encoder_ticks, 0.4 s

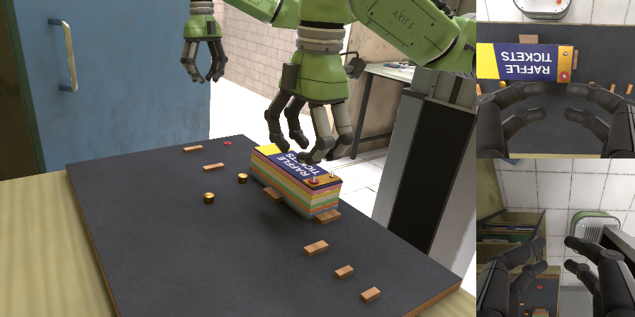R joints 32 -17 72 59 115 162 -105, 421 -380 1016, 0 14 -99, -100 -5 0, 23, tips 18 -20 147, 18 20 147, -18 20 147, -18 -20 147. L joints -11 -6 60 62 114 155 35, 506 112 1017, 0 0 -100, 0 100 0, 23, tips 18 20 130, 18 -19 131, -18 -19 130, -18 20 130. Torso joints 820. Base. Camera 838 465 1235, -48 -76 -43, -86 51 6
2417,1854,2864,2716,3356,3891,856,23,18,-20,147,18,20,147,-18,20,147,-18,-20,147,1919,1984,2728,2749,3344,3811,2450,23,18,20,130,18,-19,131,-18,-19,130,-18,20,130,820,0,0,2048

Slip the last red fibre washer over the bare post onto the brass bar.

2417,1854,2864,2716,3356,3891,856,23,18,-20,147,18,20,147,-18,20,147,-18,-20,147,1802,2056,2658,2748,3337,3818,2560,23,18,20,130,18,-19,130,-18,-19,130,-18,19,130,820,0,0,2048
